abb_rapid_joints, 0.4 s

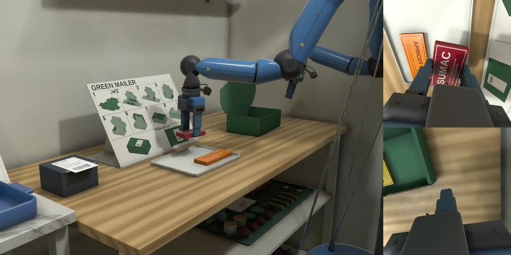R joints -3 -11 119 -1 -93 3, 416 -200 962, 26 0 -97, 0 -100 0, 0. L joints 31 19 76 -1 -95 44, 483 463 917, 0 1 -100, 97 -26 0, 53. Torso joints 816. Base. Camera -332 1520 1255, 59 -77 -24, -79 -61 0
T_ROB_R: MoveAbsJ [-3.2,-11.4,118.9,-0.9,-92.7,3.0], vmax, fine, tool0;
T_ROB_R: g_MoveTo 0.0;
T_ROB_L: MoveAbsJ [31.4,18.8,76.4,-0.5,-94.9,43.7], vmax, fine, tool0;
T_ROB_L: g_MoveTo 53.1;
Set_torso [816.0];
Set_base [0.0,0.0,0.0];

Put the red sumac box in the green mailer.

T_ROB_R: MoveAbsJ [-3.2,-11.4,118.9,-0.8,-92.6,2.9], vmax, fine, tool0;
T_ROB_L: MoveAbsJ [17.6,10.3,90.7,-1.0,-100.7,40.9], vmax, fine, tool0;
T_ROB_L: g_MoveTo 41.5;
Set_base [-0.1,0.1,0.0];
